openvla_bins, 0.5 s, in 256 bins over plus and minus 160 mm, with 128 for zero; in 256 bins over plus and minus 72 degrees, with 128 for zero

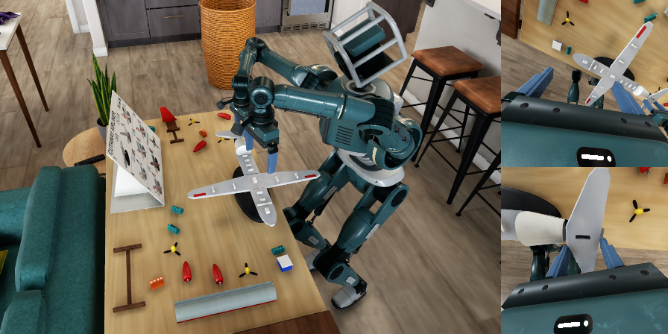R -34 -146 1644, -1 77 63, -53 -54 65, 55. L 27 -28 1163, -1 77 64, -50 -55 67, 110. Base. Camera 1069, 1 -77 -64

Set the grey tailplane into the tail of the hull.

128 132 131 128 128 128 103 128 128 128 128 128 128 255 128 128 128
